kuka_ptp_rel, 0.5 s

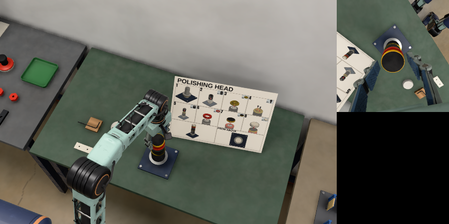R joints 0 14 -18 99 4 69 -76, 465 -120 224, -1 0 -100, -84 55 1, 70. Torso joints 305. Base. Camera -153 -289 1614, 47 10 -88, 20 -98 0

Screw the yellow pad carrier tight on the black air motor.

PTP_REL {A1 3.64, A2 -0.37, A3 4.33, A4 0.57, A5 -1.13, A6 -0.81, A7 -52.81}
